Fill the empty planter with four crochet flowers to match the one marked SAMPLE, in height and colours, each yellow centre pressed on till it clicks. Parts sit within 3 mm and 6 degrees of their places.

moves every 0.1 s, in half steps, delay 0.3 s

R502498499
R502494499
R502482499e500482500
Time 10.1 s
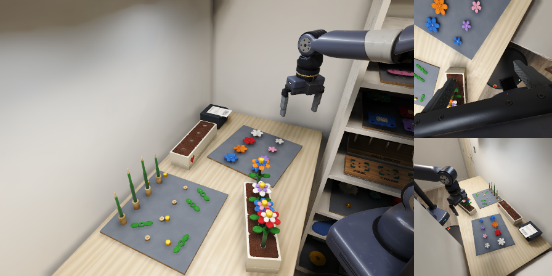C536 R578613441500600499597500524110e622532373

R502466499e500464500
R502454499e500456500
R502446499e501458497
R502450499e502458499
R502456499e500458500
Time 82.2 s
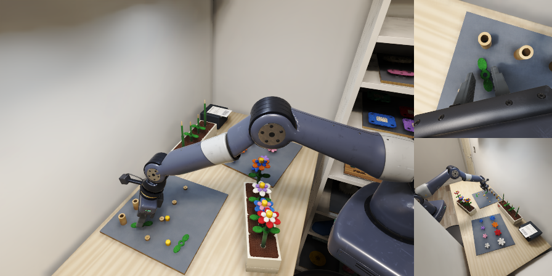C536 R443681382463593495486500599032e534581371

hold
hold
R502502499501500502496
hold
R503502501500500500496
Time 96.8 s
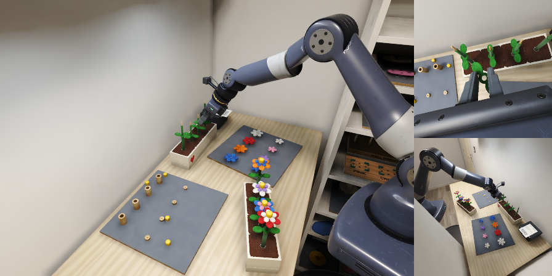C536 R494636475450583524543500590019e573545408

R510478609500532500500
R506484593503526501500
R498490568503520501500
R496494542503514501500
R496498520
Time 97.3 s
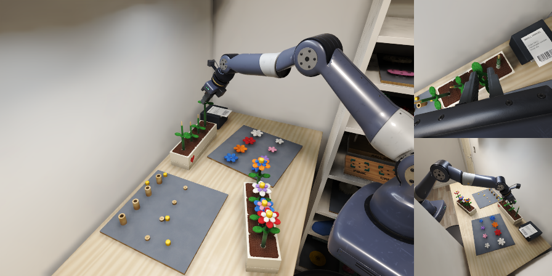C536 R497630505459583537568501573019e571562419

R498496505501502502500
hold
hold
hold
hold
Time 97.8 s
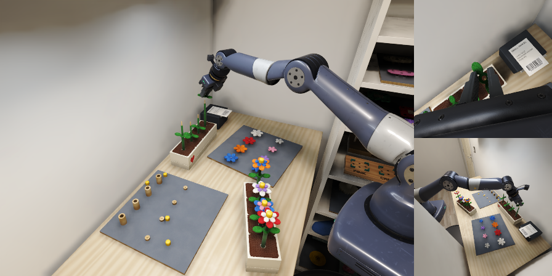C536 R496629513462583542574500567019e569570422

hold
R501498497
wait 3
R502508499
R502518499
R502526499
R502526499
R503524496
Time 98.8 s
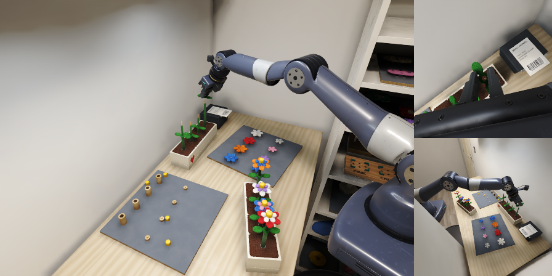C536 R496632513462583541574500567019e569571422

R503518496
R502512499
R502508499
R502506499
R502504499
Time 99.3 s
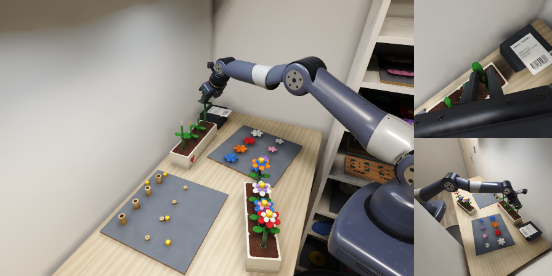C536 R496638513462583542574500567019e569573423

R502502499
hold
hold
R502514499
R502532499
